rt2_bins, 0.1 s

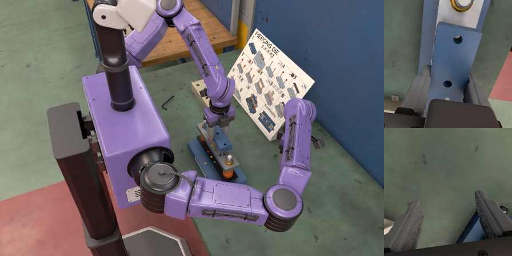R 541 -139 153, 0 0 -100, -81 -59 0, 72. L 358 27 173, -1 0 -100, -100 -3 1, 46. Base. Camera -37 -735 1077, 26 65 -71, 93 -37 -1

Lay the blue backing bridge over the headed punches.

0 128 128 128 128 128 128 60 127 128 128 128 128 128 158 128 128 128
